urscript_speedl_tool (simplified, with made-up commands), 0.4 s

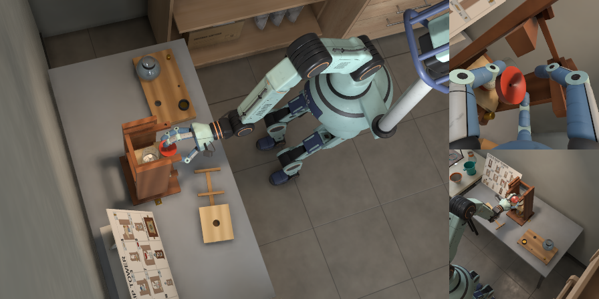R 49 1652 563, -93 17 -32, -37 -49 79, 54, tips 0 -39 146, 22 13 144, -34 20 147. Base. Camera 1945, 13 94 32, 99 -14 0

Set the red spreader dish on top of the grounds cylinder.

speedl(in_tool([0.013, 0.010, 0.109, 0.00, 0.00, 0.00]), a=5)
rq_move(186)
set_thumb([0.000, 0.000, 0.000])
set_index([0.000, 0.000, 0.000])
set_middle([0.000, 0.000, 0.000])
set_base([0.000, 0.000, 0.000])
